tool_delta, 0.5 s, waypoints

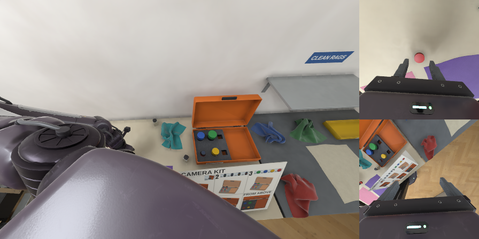R 464 196 26, 0 100 0, 85 0 -52, 110. L -294 678 236, 0 100 0, 93 0 -36, 55. Base. Head 32 54. Camera 733, 0 81 58, 100 0 0

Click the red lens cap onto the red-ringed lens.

R500500500500500500500 L500501542500501501497 B500500500 E499500
